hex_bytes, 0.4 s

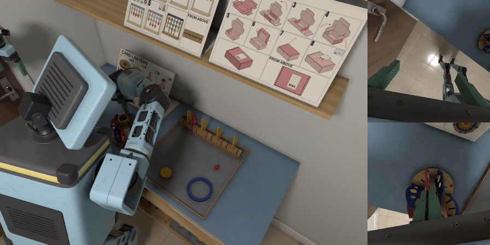R -310 986 937, 0 100 0, 99 0 -10, 3. L -747 694 889, -1 100 0, 97 1 -26, 110. Base. Camera 1157, 0 76 65, 100 0 0

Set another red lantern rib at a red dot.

7877F6816800800800FFF800800800800800800000800800800
